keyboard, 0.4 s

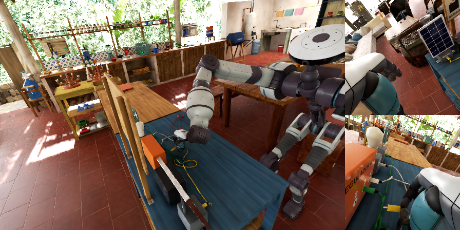R -44 638 745, -30 95 13, -27 -21 94, 0, tips 24 47 134, 28 67 135, 9 56 79. L 419 294 275, 0 100 0, 88 0 48, 119, tips 21 14 152, 30 -130 154, 6 -130 154. Base. Camera 676, -5 48 87, 99 11 0

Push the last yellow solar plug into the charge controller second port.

R> a32 f3 s22 k1 e2 j2 middle 0 0 2
